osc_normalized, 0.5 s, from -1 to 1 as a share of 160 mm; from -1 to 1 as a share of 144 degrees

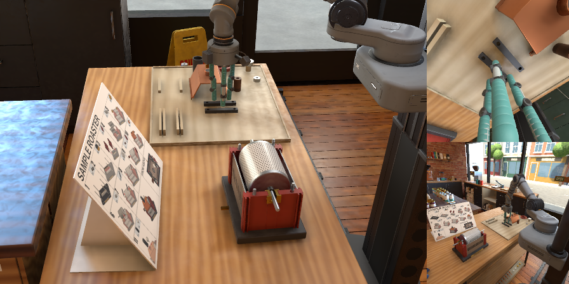R 534 -204 60, -1 0 -100, -2 -100 0, 42. Base. Camera 743 1319 877, -10 -83 -54, -99 11 2

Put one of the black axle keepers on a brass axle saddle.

[0.010, -0.003, -0.065, 0.000, 0.000, 0.000, 0.34, 0.000, 0.000, 0.000]
